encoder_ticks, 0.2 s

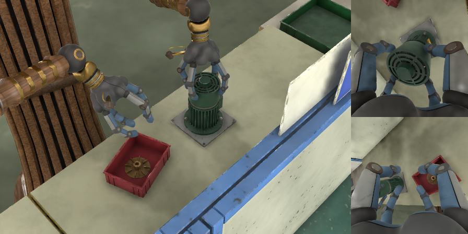R joints 9 83 -111 127 30 -68 -87, 462 234 260, 40 50 -77, -61 -48 -63, 70, tips 0 -45 179, 45 0 179, 0 45 179, -45 0 179. L joints -39 -46 71 137 51 -92 32, 350 512 182, 32 -6 -94, -78 -58 -23, 108, tips 0 64 179, 62 0 178, 0 -64 178, -66 0 179. Torso joints 523. Camera 1394 -24 1356, -61 25 -75, 40 91 -3
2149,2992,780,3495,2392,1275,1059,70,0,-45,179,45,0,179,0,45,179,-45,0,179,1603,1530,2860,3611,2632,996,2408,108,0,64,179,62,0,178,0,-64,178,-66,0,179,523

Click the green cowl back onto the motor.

2149,2992,779,3495,2392,1275,1059,70,0,-44,179,45,0,179,0,44,179,-45,0,179,1612,1531,2844,3605,2621,1006,2401,93,0,35,171,23,0,166,-1,-23,165,-24,0,166,523
